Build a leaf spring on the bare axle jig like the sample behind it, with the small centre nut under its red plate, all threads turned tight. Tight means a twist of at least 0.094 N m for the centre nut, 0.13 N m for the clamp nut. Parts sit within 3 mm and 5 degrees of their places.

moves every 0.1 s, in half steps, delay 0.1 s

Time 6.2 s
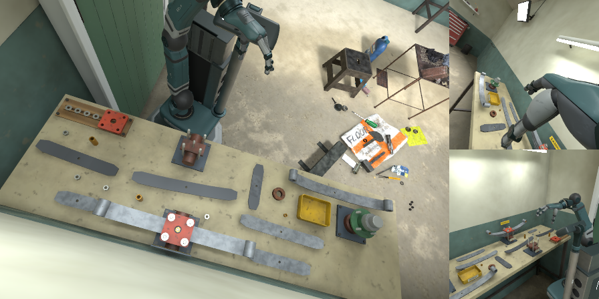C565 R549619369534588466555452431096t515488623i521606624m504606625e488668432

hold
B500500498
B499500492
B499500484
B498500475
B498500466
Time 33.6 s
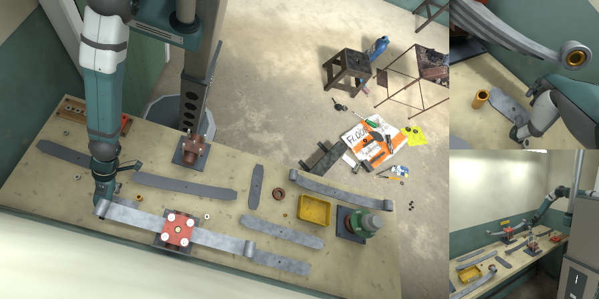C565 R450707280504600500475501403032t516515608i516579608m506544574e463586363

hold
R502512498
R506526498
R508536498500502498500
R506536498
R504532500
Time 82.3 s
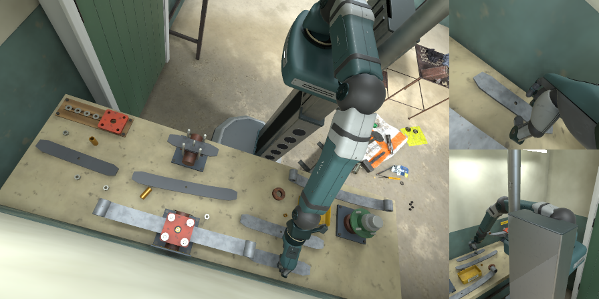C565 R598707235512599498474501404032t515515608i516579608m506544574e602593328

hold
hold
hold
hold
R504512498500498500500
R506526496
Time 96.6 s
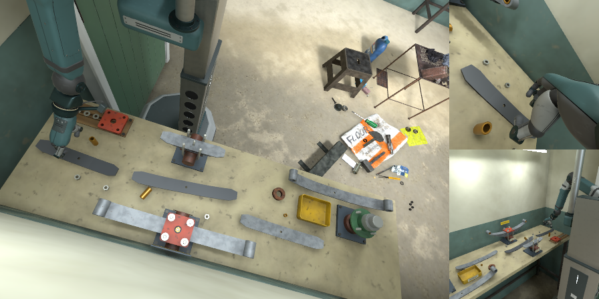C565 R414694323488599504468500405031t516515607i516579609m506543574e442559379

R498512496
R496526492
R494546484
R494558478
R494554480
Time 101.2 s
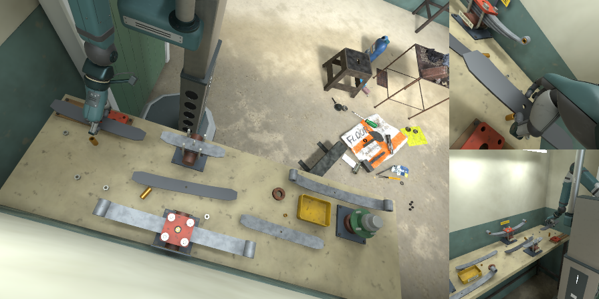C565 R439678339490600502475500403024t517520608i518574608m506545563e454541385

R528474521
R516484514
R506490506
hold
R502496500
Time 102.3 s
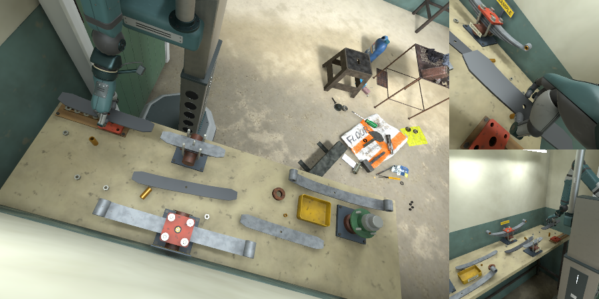C565 R444674343492600502477500403024t517520608i518574608m506545563e458535389

B460500499
R506496500 B449500498
B441500498
B435500498
B434500498
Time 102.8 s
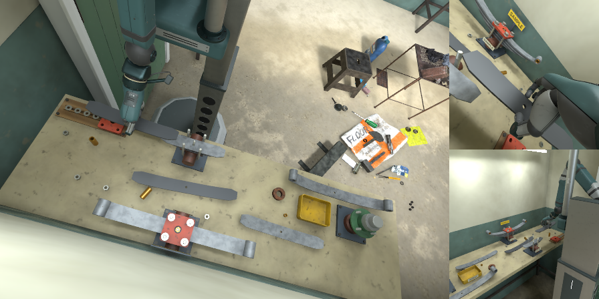C565 R467674337492600502477500403024t517520608i518574608m506545563e478535384

B436500498
B441500499
B449500499
B460500499
B473500499
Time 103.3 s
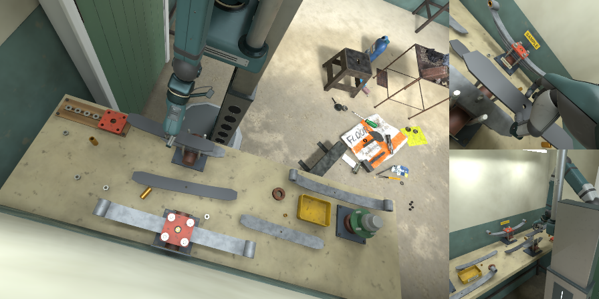C565 R497674330491600502476500403024t517520608i518574608m506545563e509535377

B487500500
hold
hold
hold
hold
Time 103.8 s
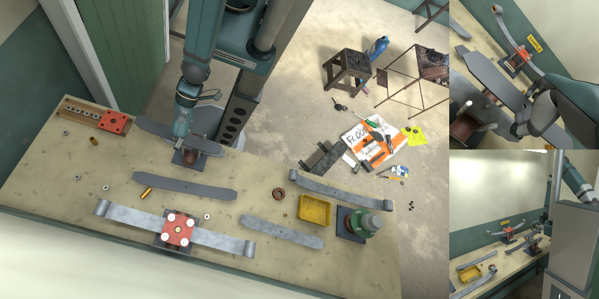C565 R501674329492600502476500403024t517520608i518574608m506545563e515535375

hold
hold
hold
hold
R502496500500500500500
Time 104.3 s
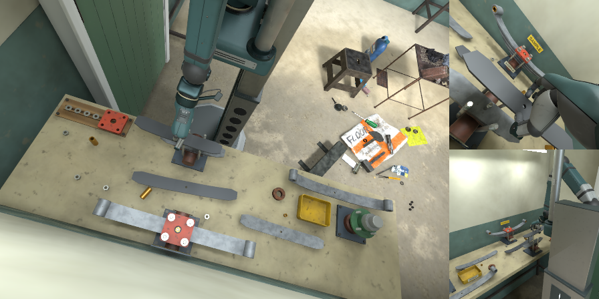C565 R501674329491600502476500403024t517520608i518574608m506545563e515535375

hold
hold
R500496502
hold
hold
R504496502t500522490
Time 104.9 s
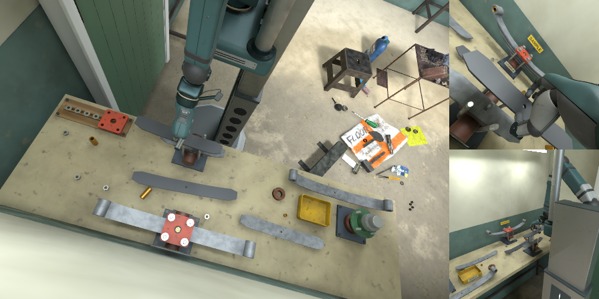C565 R501674329492600502476500403024t517520608i518574608m506545563e516535375

R512498502500500498500
R524502504502500496500
R538506507502500492500
R546508509504500492500
R546508507504500492500
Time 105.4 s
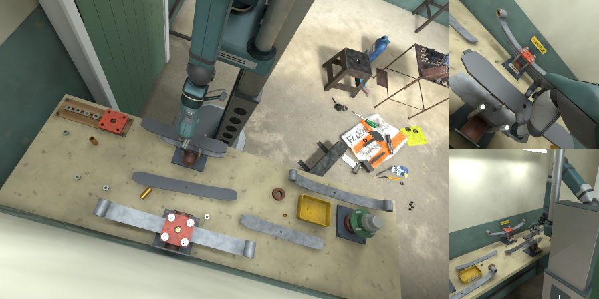C565 R507675330495600503476502403024t516520608i518574608m506545563e517536374

R538512505502500494500
R524518504502500496500
R512524504
R504526502
R502526500
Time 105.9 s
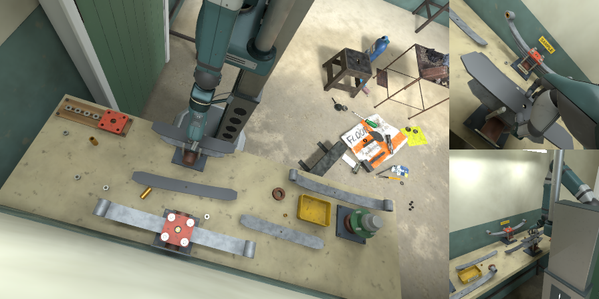C565 R514681331500600505477505403024t516521608i518575608m506545563e520539370

R502526500
R500526500
R500530500
R500528502
R500520502
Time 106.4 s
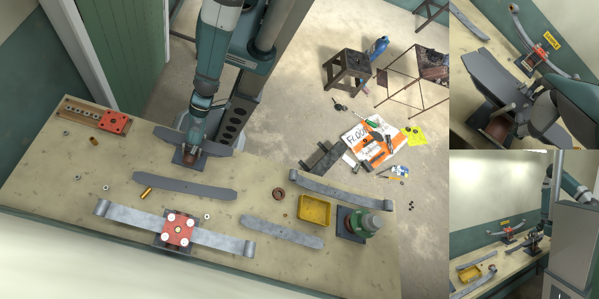C565 R514689331500600505477505403024t516520608i518575608m506545563e519546364

R500508500
hold
hold
R500500502t501519492i502481491
Rt501509497i501491497
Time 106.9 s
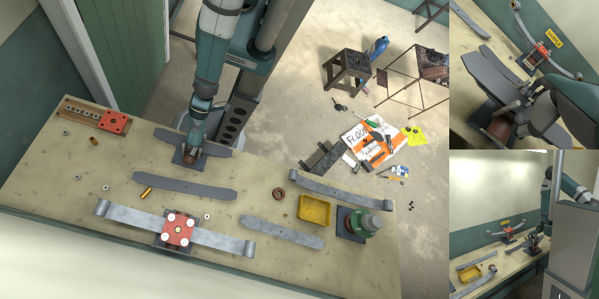C565 R514691331500600505477505403024t516520608i518575608m506545563e519549362

Rt500499500i500501500
Rt499497500i500503500
R500498502500500500500t499494501i500506501
Rt499494501i499504501m500500502
Ri499502500m500498507
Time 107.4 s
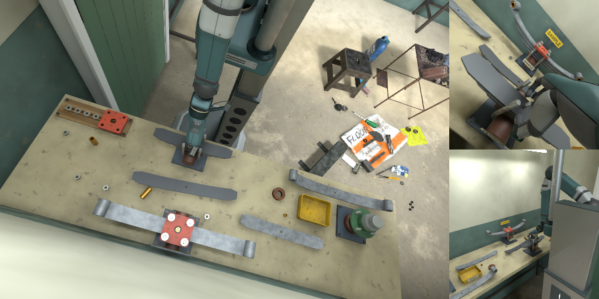C565 R514691331500600505477505403030t516517608i518578609m506545563e519549362

Ri498500499m500499509
Rt500500499m500500508
Rm500501507
Rm500501509
R500496500m500501509
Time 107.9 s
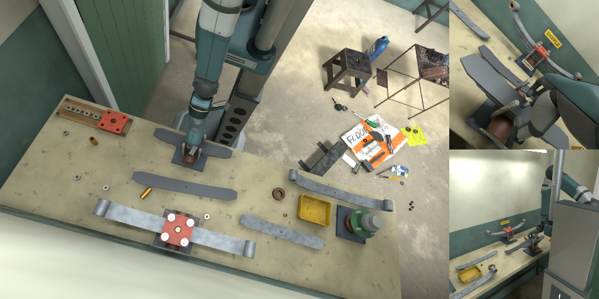C565 R514691331500600505476505403031t515515608i516579608m506543570e519549363

R500482500t500502499i500498500
R498454494t502512499i502488500m500501502
R494424486500500500500m500500498
R481432456498502500500t501506500i500499499
R469468417496504500500t500504498i500496497m500500497
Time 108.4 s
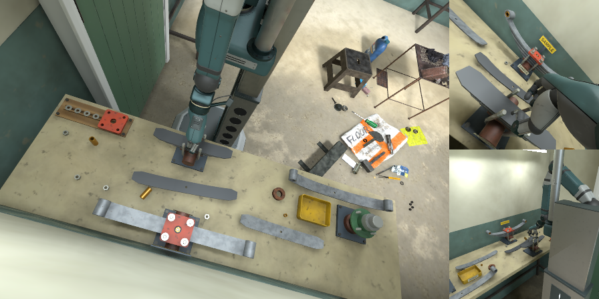C565 R513679329500600505476504403016t517525607i517568608m506544575e520540369

R460500387494504500500t500498500i500497500m500500499
R458520381494504500500t501500500
R466544407t500501500i500500501
R477572438496502500500t500509497i501492497m500500498
R487574464496502500500t499500500i500499500m500500501
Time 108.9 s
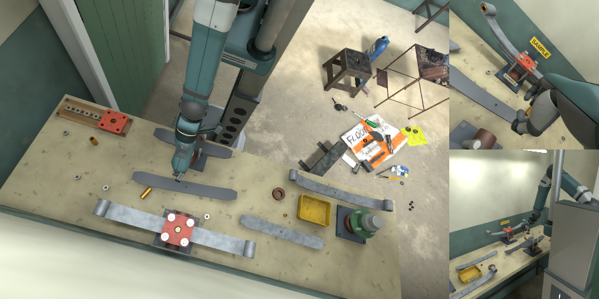C565 R504684303500600501474501404013t517527606i517566608m506543574e518547364

R494556480t500499501i500501501m500500501
R496530492
hold
R500502502
hold
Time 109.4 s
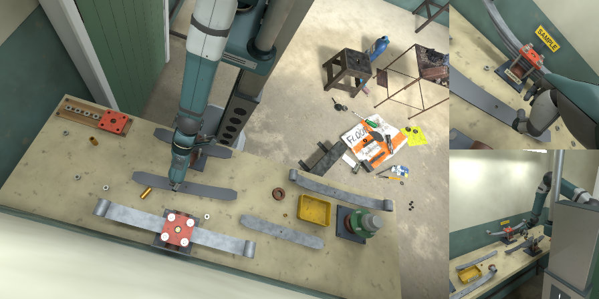C565 R503694299500600500473500404012t517528607i518566608m506543574e516559358

hold
B497500500
B490500500
B479500500
B469500500
B460500500
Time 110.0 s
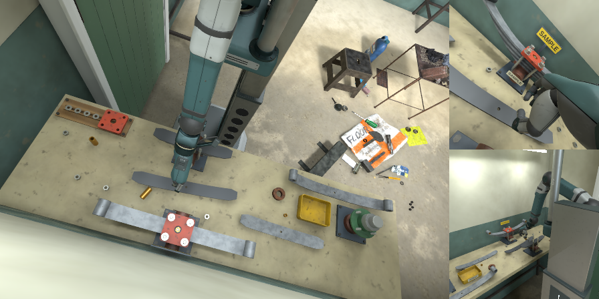C565 R506694299500600500473500404012t517528607i518566608m506543574e520559357

B452500500
B445500500
B439500500
B434500500
B430500500
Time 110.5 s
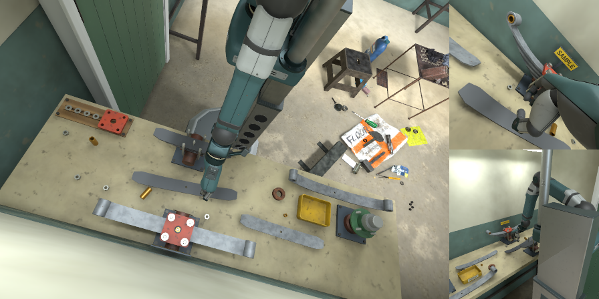C565 R531694292500600500473500404012t517528607i518566608m506543574e544559351

B427500500
B427500500
B428500500
B431500501
B434500501
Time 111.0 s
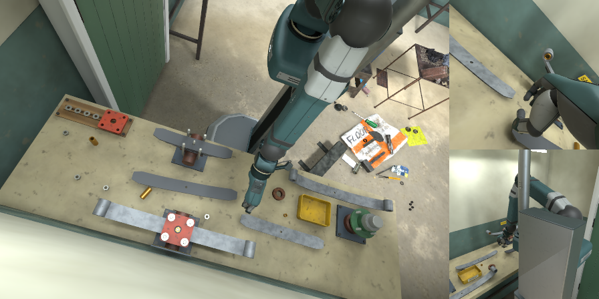C565 R568694283500600500473500404012t517528607i518566608m506543574e580559342

B439500500
B444500500
B452500500
B461500500
B470500500
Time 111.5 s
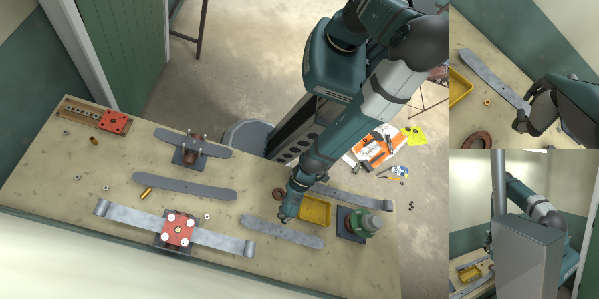C565 R598694275500600500473500404012t517528607i518566608m506543574e610559334

B479500500
B489500500
hold
hold
hold
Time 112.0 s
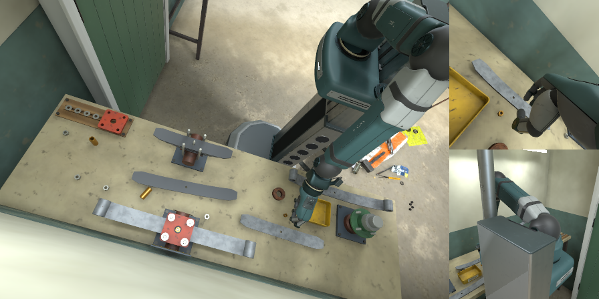C565 R607694273500600500473500404012t517528607i518566608m506543574e619559332

hold
R502502500
R500512500
R500526500
R502548498
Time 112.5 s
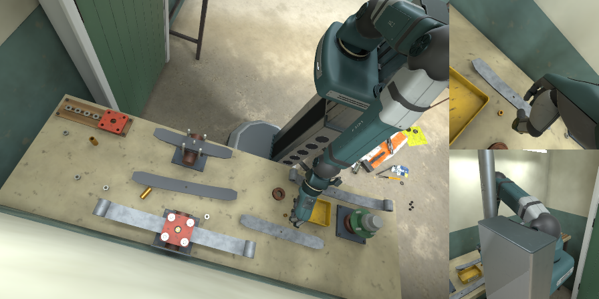C565 R607695273500600500473500404012t517528607i518566608m506543574e619559331

R504564498
R504556500
R502538500
R502518500
hold
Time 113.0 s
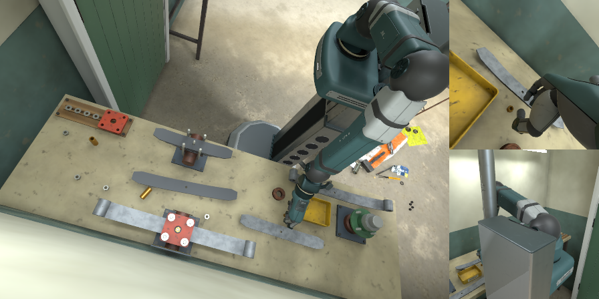C565 R607707273500600500473500404012t517528607i518566608m506543574e618570327

R500500500
hold
hold
R506514500500498500500
R510526498
R510532498500498500500
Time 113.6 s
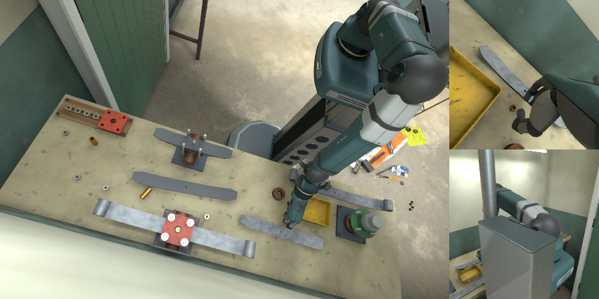C565 R608710273500600500474500403012t517528607i518566608m506543574e619572327

R506532498t500505500i500495500
R504528500
R502522500i500495500
R500512500i501495500
Rt501502500i501495500
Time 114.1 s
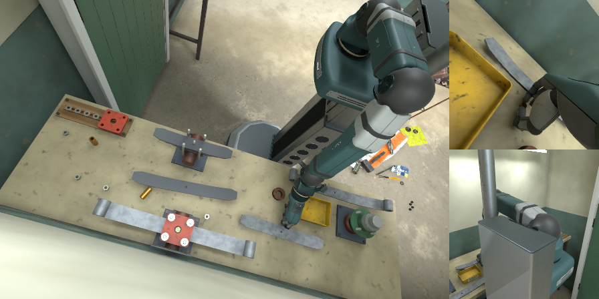C565 R609717272500600500474500403005t517532607i518561608m506543574e619579325

Rt501500500i500499500
Rt500500499i500499499m500500499
Rt500502497i501497497m500500497
hold
Rt500504499i501495499m500500497
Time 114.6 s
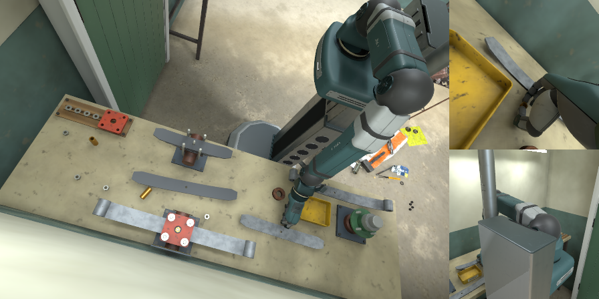C565 R609717272500600500474500403003t518533605i519558607m506543572e619580325

R500492500t500503500i500495499m500500497
R502482498t500501500i500497499m500500497
R504468484500498500500i500499499m500500497
R507460466500496500500
R513468428500494500500t499500500i500498499
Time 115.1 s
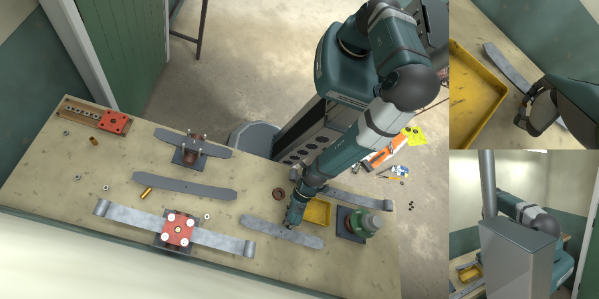C565 R609713270500600500475500403002t518533606i519558608m506544568e619577325

R518486396500492500500
R522498384500492500500
R522502392500492500500
R515514428t500501499
R507528466t501502499i501497498
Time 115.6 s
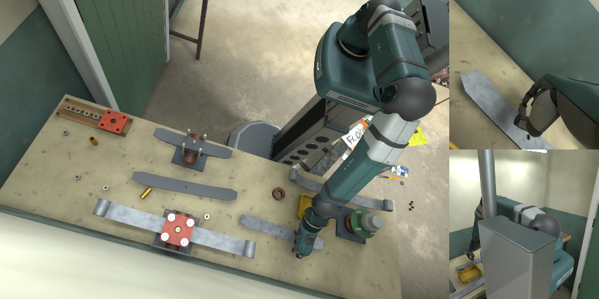C565 R614710245500600501482501402003t517533606i518558608m506543567e624583323

R502530492m500501499
R500522498t500501500i500498499
R500512500
Rt499500499m500500501
hold
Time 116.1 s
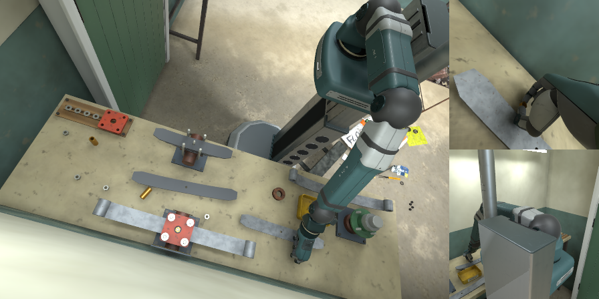C565 R614716242500600500482500402003t518533606i518558608m506544566e625592322

hold
hold
Ri500499500
Rt500499500i500501500
Rt500496501i499503500
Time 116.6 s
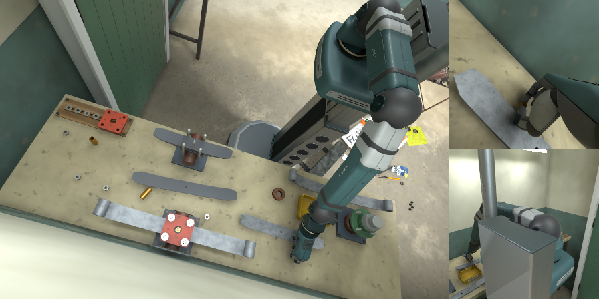C565 R614716242500600500482500402003t517533606i518558608m506544567e625592322

Rt500494501i499505500
Rt500494501i499508500m500500502
Rm500499505
Rm500499505
Rm500500504
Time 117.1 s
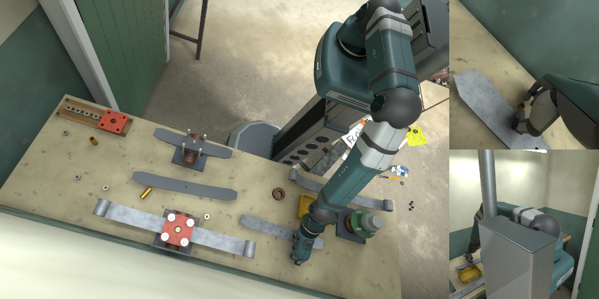C565 R614716242500600500482500402014t517526606i517567608m506543571e625592322

hold
R500498500m500500502
R500488502
R496478504t499493500i499506500
R480470522500504500500t498490501i499511500
R463468543500508500500t499491501i499510500
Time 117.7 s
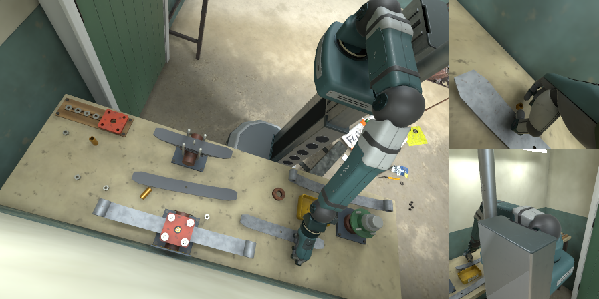C565 R614714243500600500482500402017t517524607i517569608m506543574e625589322

R451472557500510500500t499495501
R449480559500512500500
R461488547500510500500
R473494530500506500500
R486498514
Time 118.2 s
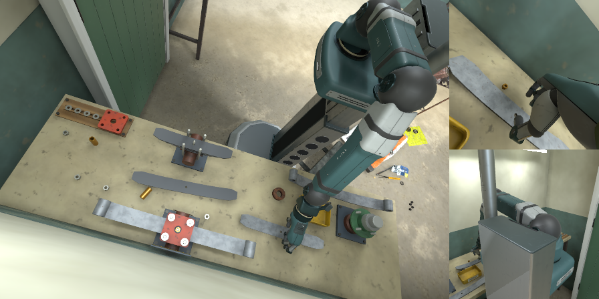C565 R604707255500600499474500404031t516515608i516579608m506543574e619578325

hold
hold
hold
hold
R506512500
R512524498
